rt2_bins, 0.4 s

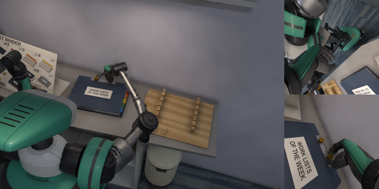R 653 -38 921, 4 4 -100, 75 66 5, 16, tips 14 30 124, 24 61 126, 6 61 125, -10 43 56, -22 42 51. L 300 167 1099, 38 -43 -82, 91 2 41, 12, tips 15 -33 124, 21 -60 125, 4 -60 125, -12 -61 122, -27 -63 109. Base. Camera -311 -416 2050, 62 12 -77, 24 -97 5

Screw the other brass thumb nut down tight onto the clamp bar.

0 128 128 125 128 128 128 251 128 128 128 128 128 128 128 128 128 128 128 128 128 128 128 128 128 128 128 128 128 224 128 128 128 128 128 128 128 128 128 128 128 128 128 128 128 128 128 128
